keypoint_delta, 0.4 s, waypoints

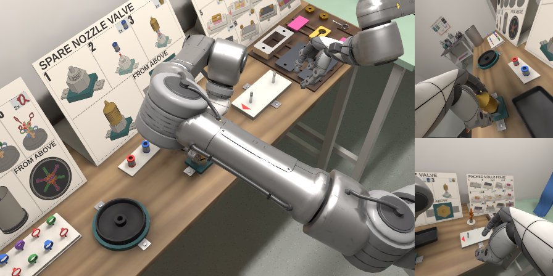R 225 845 875, -46 88 -8, -17 0 99, 19, tips 15 26 134, 17 76 135, 7 47 81, -10 44 71. L -16 967 757, 2 100 0, 48 -1 88, 45, tips 14 -20 134, 26 -81 135, 7 -81 135, -10 -43 71. Camera 1887, 0 78 63, 100 0 0

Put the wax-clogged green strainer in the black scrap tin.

R500500500t500500500i500500500m500500500r500500500 L500499500525501452468500548t500500500m500500500r500500500
